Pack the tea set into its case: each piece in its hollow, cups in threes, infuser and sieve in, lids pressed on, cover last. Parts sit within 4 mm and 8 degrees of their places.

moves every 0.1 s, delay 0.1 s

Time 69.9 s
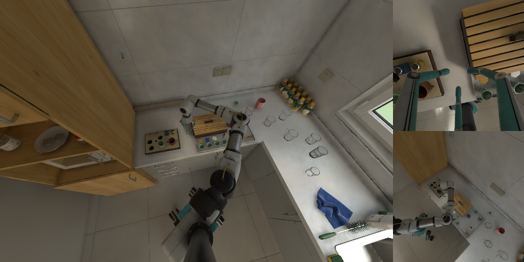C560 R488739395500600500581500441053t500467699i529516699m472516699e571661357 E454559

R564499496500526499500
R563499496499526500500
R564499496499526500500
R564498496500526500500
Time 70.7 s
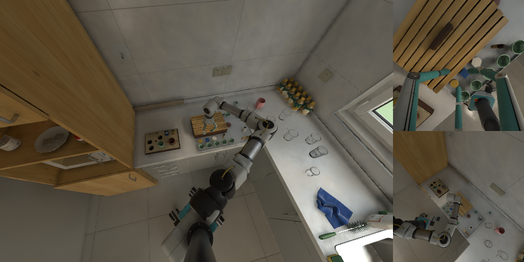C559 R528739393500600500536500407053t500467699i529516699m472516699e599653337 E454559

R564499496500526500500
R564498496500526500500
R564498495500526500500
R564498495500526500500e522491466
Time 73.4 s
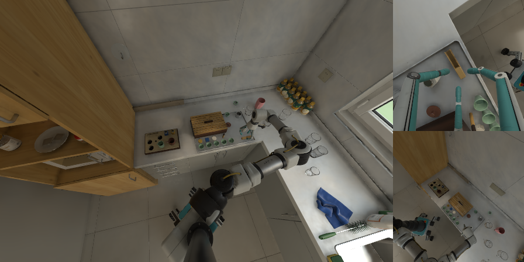C559 R608753390500600500426500433053t500467699i529516699m472516699e617646306 E454559

hold
hold
R498510499500501500500t500505500i496498500m504498500
R498520500
R498526500i496498500m504498500e496514512
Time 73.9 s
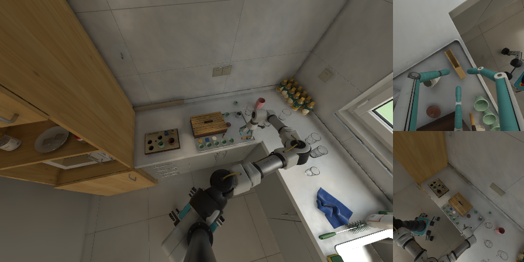C559 R608756390500600500426500433046t500471699i526515699m475515699e617647307 E454559

R498523500500501500500t500503499i497498499m504498499
R498515499t500508498i491495498m509495498
R499507499t500500501i499500500m500500501
R499502499t500497501m497501501
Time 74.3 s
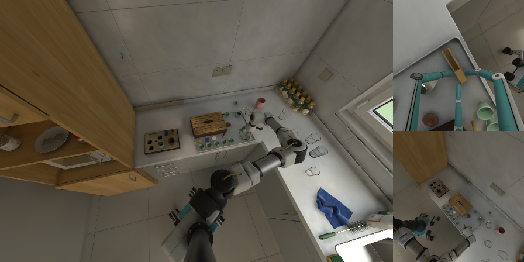C559 R607762390500600500425500434032t500477698i520511698m481511698e616649309 E454559

Ri504503502
Ri502501501m498501500
hold
Rt500505500i495497500m505497500
Ri491495498
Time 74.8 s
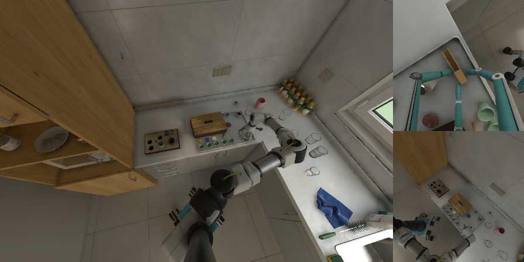C559 R607762390500600500425500434040t500474699i523513700m477513700e616650309 E454559

Rt500505500m505497500
Rt500505500i491495497m505498500
Rt500505500i492495497m506498500
Rm506498500
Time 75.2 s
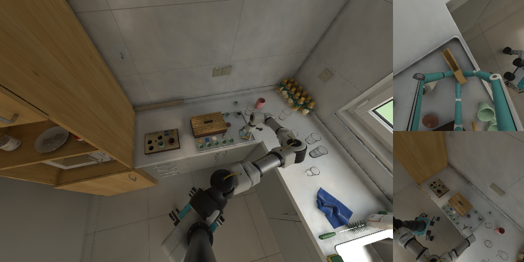C559 R607762390500600500425500434027t500480700i516510698m482509700e616650309 E454559

Rt500505500m507498499
Rt500506500m509499498
Rt500506499
Rt500506498m508501497
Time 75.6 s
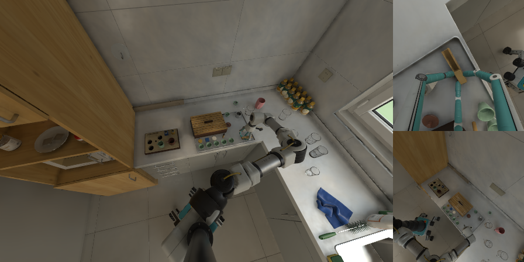C559 R607762390500600500425500434023t500483700i517510698m485508700e616650309 E454559

Rt500504498m506503498
hold
hold
hold
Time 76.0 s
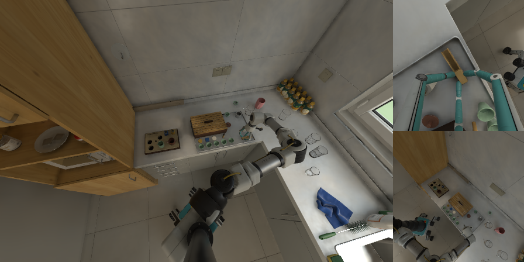C559 R607762390500600500425500434023t500484699i518510698m486509699e616650309 E454559

R499489499
R498478499500499500500
R496462499500493500500
R491450499500486500500e502490493
R481445499500480500500e502491493
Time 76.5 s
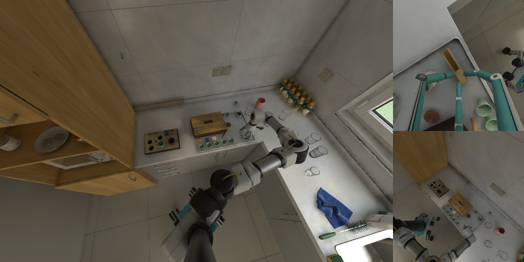C559 R607755390500600500427500431023t500484699i518510698m486509699e617646307 E454559

R471446499500476500500
R459455500500475500500
R449464501499474500500
R442476501499474500500
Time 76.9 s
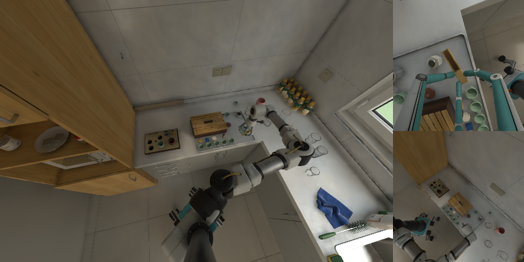C559 R598740391500600501447500415023t500484699i518510698m486509699e617643305 E454559

R438485501499474500500e491504522
R436492501500474500500e490506524
R435495500500474500500e488509528
R435497501500473500500e487509529
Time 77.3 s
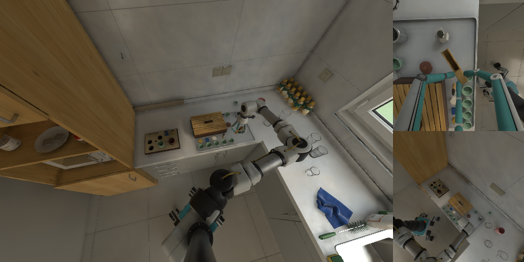C559 R579735391500600500473500404023t500484699i518510698m486509699e615644312 E454559

R434497501500473501500
R435498500500474501500
R435497500500474501500
R435498500500474500500
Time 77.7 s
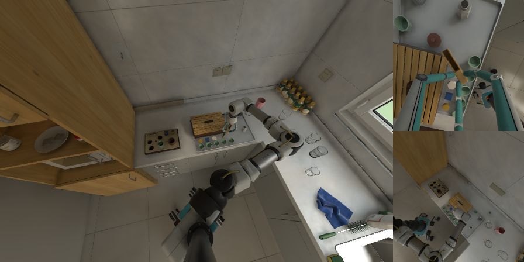C559 R559734392500600500502500400023t500484699i518510698m486509699e610646321 E454559

R435498500500474500500
R435498500500474500500
R435497500500474500500
R435497500500474500500
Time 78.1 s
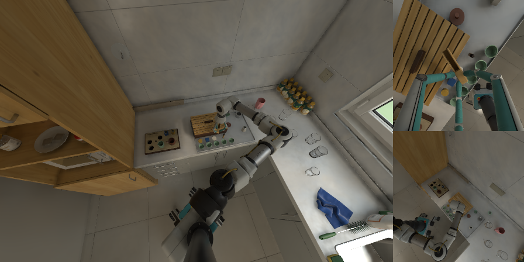C559 R539734392500600500530500405023t500484699i518510698m486509699e602650333 E454559

R435497500500474500500
R435497500500474501500
R435497500500474501500
R436497500501474501500
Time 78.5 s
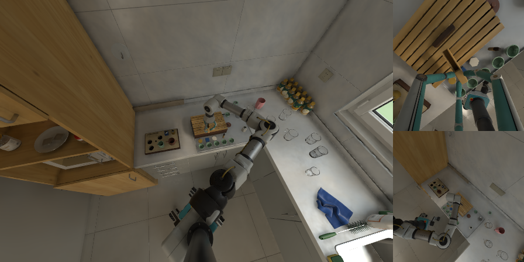C559 R518734392500600499556499417023t500484699i518510698m486509699e591655345 E454559

R435497500501474500500
R436498500501474500500e452512531
R435498500500474500500e450510529
R436498500500474500500
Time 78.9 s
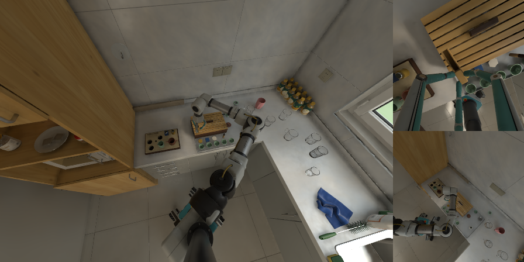C559 R498734393500600500577500436023t500484699i518510698m486509699e576660355 E454559

R436497500501473500500
R436497500501473501500
R435497499501474501500
R435497500501474501500
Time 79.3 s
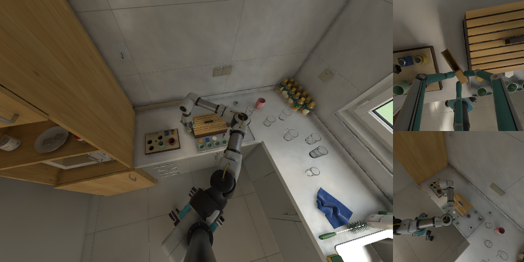C560 R478733393500600500592500461023t500484699i518510698m486509699e559662362 E454559

R435498499501474500500
R435497500500474500500
R436497499500474500500
R436497500501474500500
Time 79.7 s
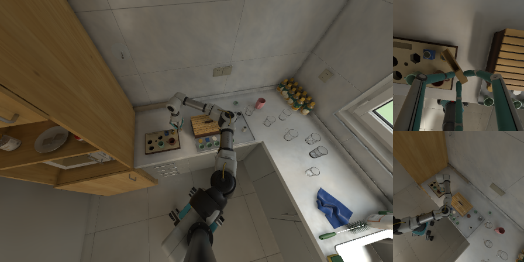C560 R458733394500600499599500489023t500484699i518510698m486509699e539664366 E454559

R436498500501474501500
R436498500501474501500
R436498500501474501500
R436502499501474500500
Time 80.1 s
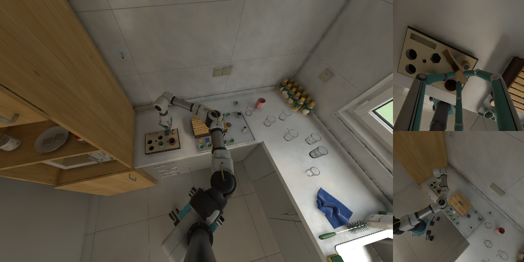C560 R438733395500600499599500517023t500484699i518510698m486509699e520664366 E454559

R437507499501474500500
R440516499501474501500
R446526500501474501500
R458537499501474501500
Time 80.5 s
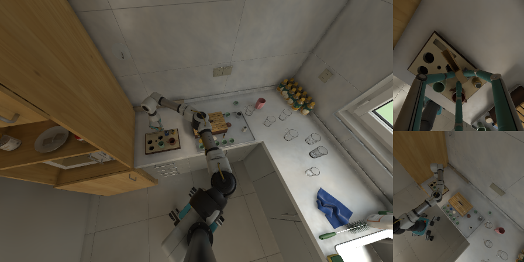C559 R418736395500600499590500544023t500484699i518510698m486509699e499665362 E454559

R470544499501476501500
R482542499501482501500
R491535499
R497522499
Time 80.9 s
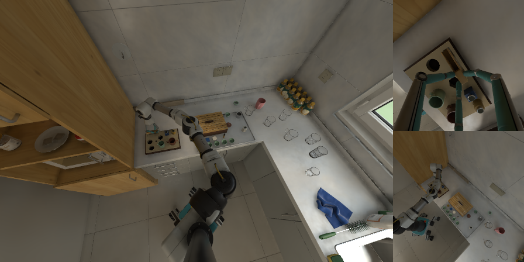C559 R409749395500600499576500564023t500484699i518510698m486509699e490670357 E454559

R499511498
hold
hold
hold
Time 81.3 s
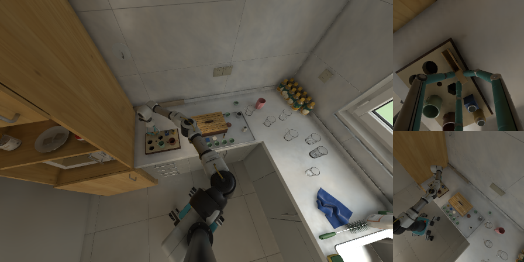C559 R408754395500600500575500566023t500484699i518510698m486509699e489672357 E454559

hold
hold
R501498498
R502498498
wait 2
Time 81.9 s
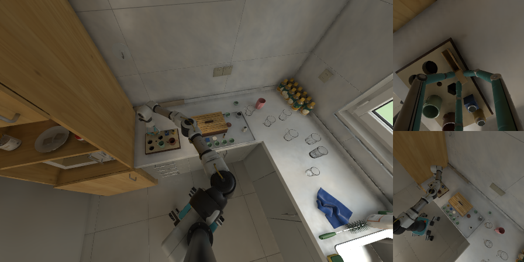C559 R409754395500600500575500566023t500484699i518510698m486509699e490672357 E454559

hold
hold
R500501497500501498500
R499503496501502497500
R499504496501503497500
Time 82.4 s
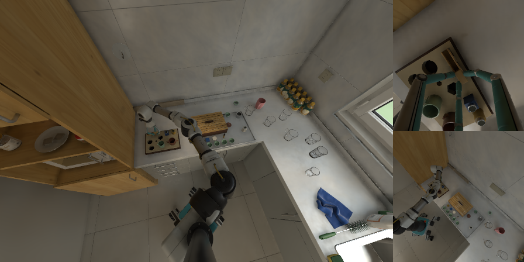C559 R409754395501600500576499565023t500484699i518510698m486509699e488672356 E454559

R500504497501502498500
R501506498
R501509498
R500508498
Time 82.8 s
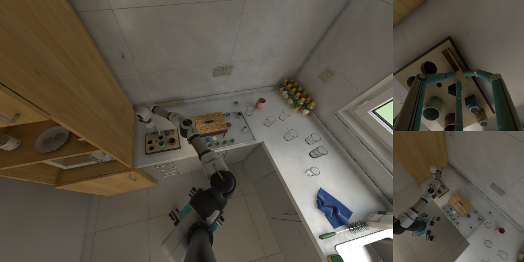C559 R409756395503600501577498564023t500484699i518510698m486509699e487673355 E454559

hold
hold
Rt500497501m498499501
Rt500495501i492495498m496499501
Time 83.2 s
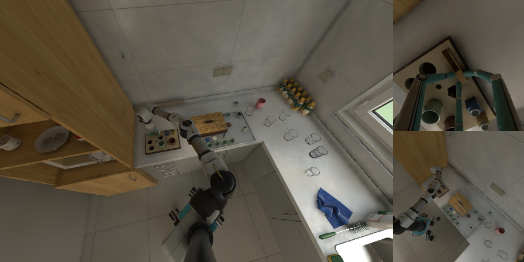C559 R409758395503600501577498564023t500484699i518511698m486509699e487673355 E454559

Rt500494502m496499501
Rt500496501i494497498m498500500
Rt500500501i498500500m501500500
Rt500501499i501501500
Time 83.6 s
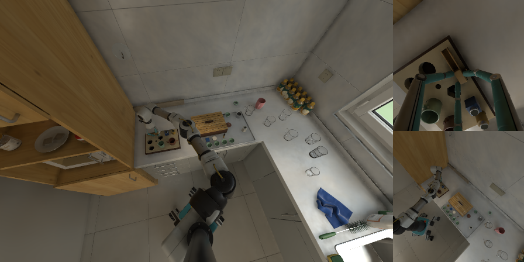C559 R409758395503600501577498564026t500482700i518510698m482508700e487673355 E454559

Ri502501500m501501500
Rt500498500i502501500m499502500
Rt500497500i502501500m498502500
Rt500491500i504503500m493505500
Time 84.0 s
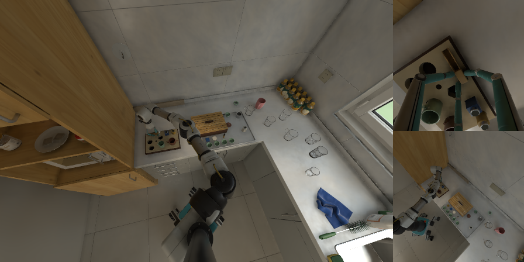C559 R409758395503600501577498564028t500482699i521512699m483509700e487673355 E454559

Rt500484501i510506501m487508500
Rt500483501m485509500
Rt500486501i505503501m491506500
R500498499t500490500i499500500m499501500
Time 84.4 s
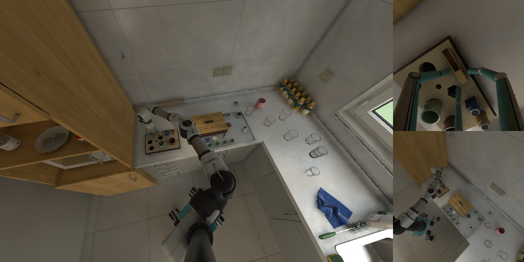C559 R409758395503600501577498564057t500466699i530517700m468518700e487673355 E454559

R501486499i498499500m503498500
R503472499500501500500
R510454499500504500500t500504501m502499500
R521444500500508500500t500507501
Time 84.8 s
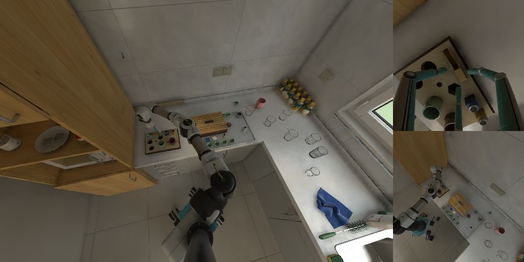C559 R410751395503600500577498563057t500461699i528516700m471517700e489670357 E454559

R537446501500510500500
R552455502500512500500t500503500
R564470503499512500500
R570481504499512500500
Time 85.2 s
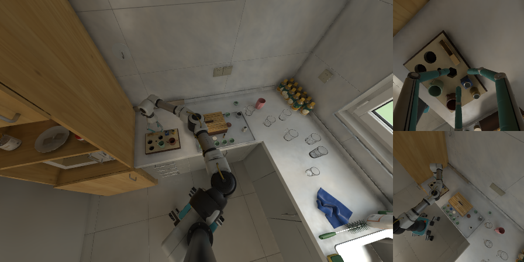C559 R423737396502600501584498554053t500467700i528516700m472517700e506665364 E454559

R573491504499512500500
R574496503499512499500
R574498503499512499500
R574499503499512499500
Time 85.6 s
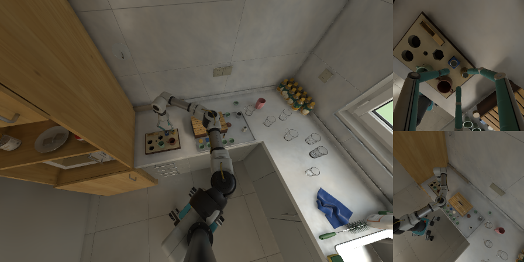C559 R446735398502600500591498542053t500467700i528516700m472517700e528664367 E454559

R574500503500512500500
R574500503500512500500
R574500503500512500500
R574500504499512500500
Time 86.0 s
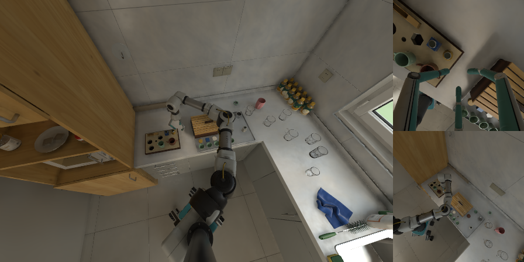C559 R469735399502600500595499530053t500467700i528516700m472517700e550664365 E454559

R574499504499512500500
R574500504499513500500
R574499503500513500500
R574499503500512499500
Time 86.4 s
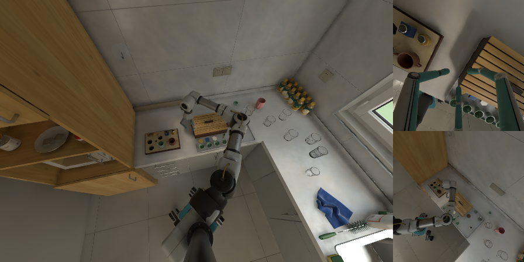C560 R492736401501600499599499516053t500467700i528516700m472517700e569662358 E454559

R574499504500512500500
R574499504500512500500
R574500504500512500500
R574499504500512500500
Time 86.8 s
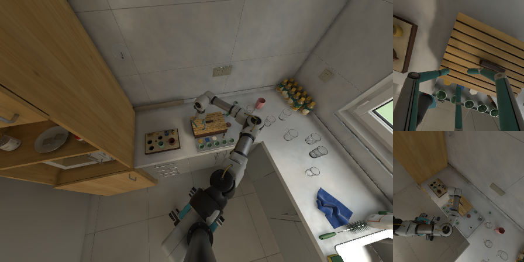C559 R515736403501600499600499503053t500467700i528516700m472517700e585658349 E454559

R574500503500512500500
R574499504500512500500
R574500503500512500500e532489470
R574499504500512500500e528492471
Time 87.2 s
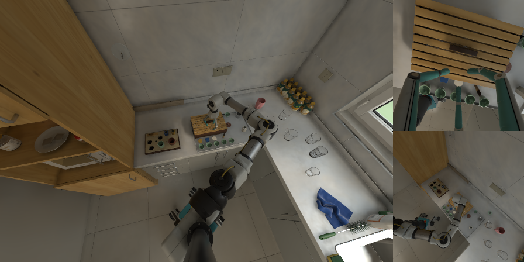C559 R538737405501600499600499490053t500467700i528516700m472517700e597653339 E454559

R574499504501512500500
R574500504501513500500
R574500503501513500500
R574500503500512500500
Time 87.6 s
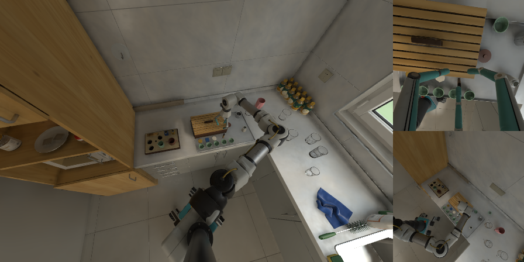C559 R561737406500600499597500477053t500467700i528516700m472517700e605650329 E454559

R574500504500512499500
R574499504500512500500
R574499504501512500500
R574500503501512500500e506500491
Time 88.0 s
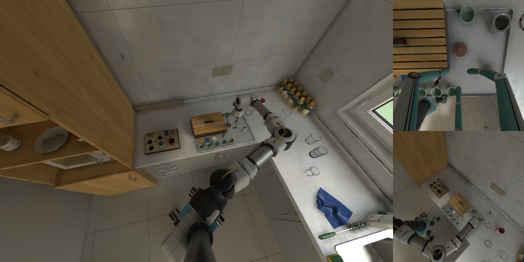C559 R584738408500600499593500464053t500467700i528516700m472517700e609647323 E454559

R572503503501512499500e503503496
R568508503501511499500e501507499
R553514503501509499500
R537519501
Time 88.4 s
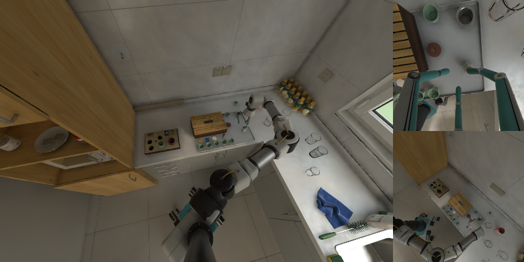C559 R606740410500600500588500453053t500467700i528516700m472517700e610648321 E454559

R520516500500503500500
hold
hold
hold
